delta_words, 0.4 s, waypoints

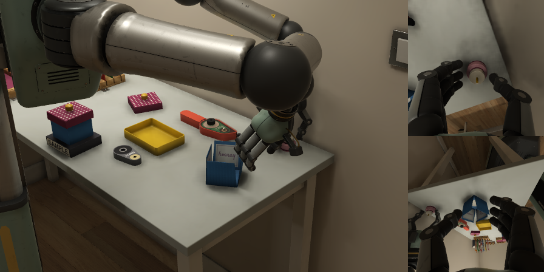R 113 654 1106, -24 90 37, -83 1 -56, 53, tips 0 -36 145, 23 34 147, 0 34 147, -23 34 147. L 221 769 1391, 0 100 0, 98 0 21, 49, tips 0 35 145, 23 -33 147, 0 -32 147, -23 -33 147. Base. Camera 807, -1 48 88, 100 2 0

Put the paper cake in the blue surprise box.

R right 0t500500500i500500500m500500500r500500500 L down 2 tipaway 0 close 7t500494500i500505500m500505500r500506500 B500500500
